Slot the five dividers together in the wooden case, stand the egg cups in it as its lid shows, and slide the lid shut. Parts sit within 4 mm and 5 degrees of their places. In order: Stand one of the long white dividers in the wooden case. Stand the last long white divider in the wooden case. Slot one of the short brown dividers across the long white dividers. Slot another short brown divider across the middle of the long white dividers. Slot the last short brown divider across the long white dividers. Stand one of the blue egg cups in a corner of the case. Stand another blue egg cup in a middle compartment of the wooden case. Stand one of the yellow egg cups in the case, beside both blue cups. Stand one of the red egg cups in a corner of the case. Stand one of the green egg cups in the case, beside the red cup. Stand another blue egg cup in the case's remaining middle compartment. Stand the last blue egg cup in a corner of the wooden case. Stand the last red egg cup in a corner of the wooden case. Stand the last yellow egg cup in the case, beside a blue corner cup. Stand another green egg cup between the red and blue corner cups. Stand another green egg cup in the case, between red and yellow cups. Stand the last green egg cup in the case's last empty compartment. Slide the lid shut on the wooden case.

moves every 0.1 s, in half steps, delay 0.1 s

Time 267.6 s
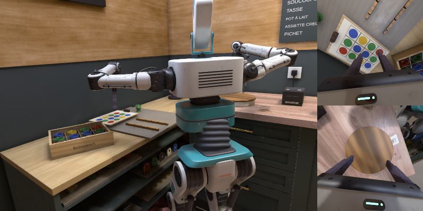C514 R629559604500600500403500474128e683511555 L424580589493600498524500403060e423527516

L540502573508464494500
L541502575508464494500
L540502573508466494500
L538502575508466494500
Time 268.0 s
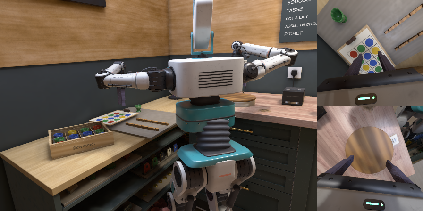C514 R629559604500600500403500474128e683511555 L434581605498600502550502413060e428527530

L540504576508464494500
L541504575508464494500
L538504575508466494500
L536504569508466494500
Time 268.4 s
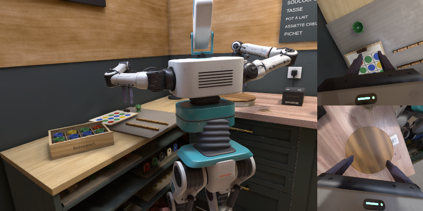C514 R629559604500600500403500474128e683511555 L443582622503600506572503431060e437527543

L533504561509464492500
L525504552509464492500
L520506543508468494500
L522508542505476496500
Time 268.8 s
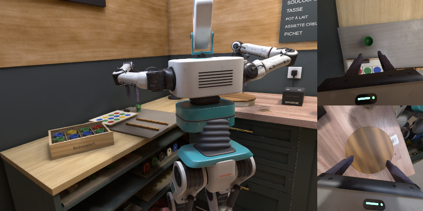C514 R629559604500600500403500474128e683511555 L450582635506599513588501453060e446527552

L523512543503486497500
L521520537
L513526528
L507520515501500502500
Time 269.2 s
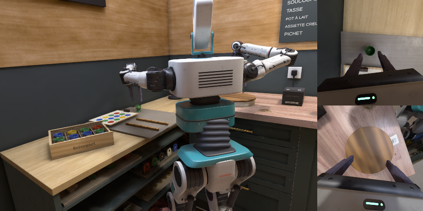C514 R629559604500600500403500474128e683511555 L455585644507599516593499464060e455527559

hold
hold
L497500500
hold
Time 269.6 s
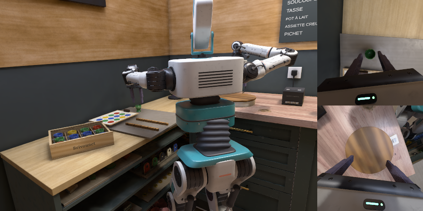C514 R629559604500600500403500474128e683511555 L456588646506598516593500465060e458528561

L500502500
hold
hold
L500510500
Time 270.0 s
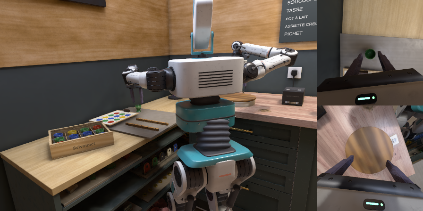C514 R629559604500600500403500474128e683511555 L456588646506598516593500464060e458528561

L500522500
L500526500
L500522500
L500512500
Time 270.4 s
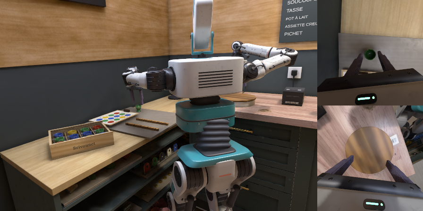C514 R629559604500600500403500474128e683511555 L456592646506598516593500464060e458530560

L500504500
hold
L500500500500500500460
L500500500500500500460
L500500500500500500460
hold
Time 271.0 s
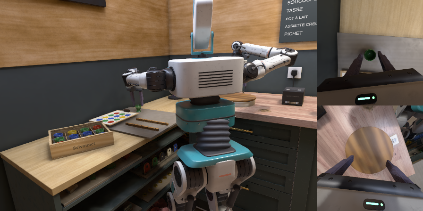C514 R629559604500600500403500474128e683511555 L456594646506598516593500464060e458531560

L500500500500500500460
L500500500500500500490
L500500500500500500490
L500500500500500500490
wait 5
L500480500
L500454500
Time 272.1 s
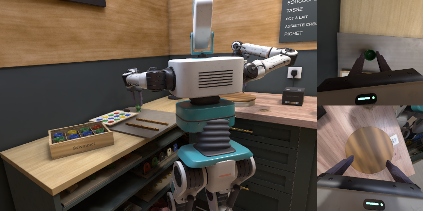C514 R629559604500600500403500474128e683511555 L456594646506598516593500464045e458531560

L499424498
L498408491
L488424466499496498500
L476452440499492498500
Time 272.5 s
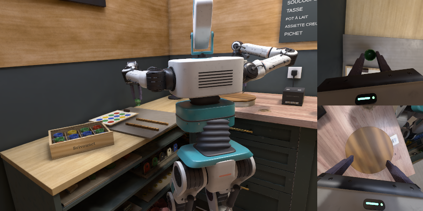C514 R629559604500600500403500474128e683511555 L456579646506598517593500464045e457524560

L466472419500488500500
L462484404499484498500
L460492398499482498500
L460494398499482498500
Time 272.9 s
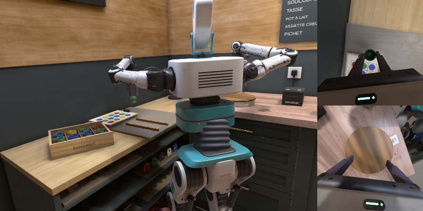C514 R629559604500600500403500474128e683511555 L449571629504598517596501473045e439524545

L461496397499484498500
L461498397499484498500
L460498398499484498500
L460498398496484498500
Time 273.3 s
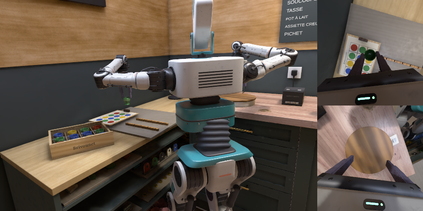C514 R629559604500600500403500474128e683511555 L440570606502598519599501486045e425526524

L460498398496484498500
L460500398499484498500
L460500398500484500500
L460498398500484500500
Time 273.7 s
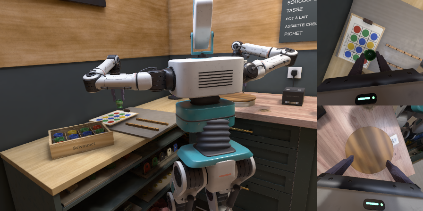C514 R629559604500600500403500474128e683511555 L430569584500598518600500498045e420526501

L460500398497484500500
L460500398497484500500
L460500401499484498500
L461502400499484498500e527496405
